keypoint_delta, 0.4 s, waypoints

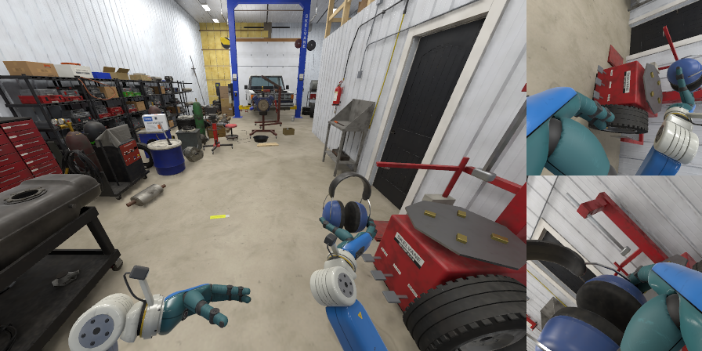R 252 368 422, 0 0 100, 100 0 0, 96, tips 15 -22 117, 21 114 116, 4 113 121. L -57 395 196, 97 -12 -23, -25 -64 -72, 96, tips 15 12 123, 21 -106 124, 4 -106 125. Base. Head 0 27. Camera 1545, 0 46 89, 100 0 0

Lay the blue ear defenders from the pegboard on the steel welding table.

R500499498500500501500500501t499525507i499487503m501482503 L500499499500501499500501499 B580492480
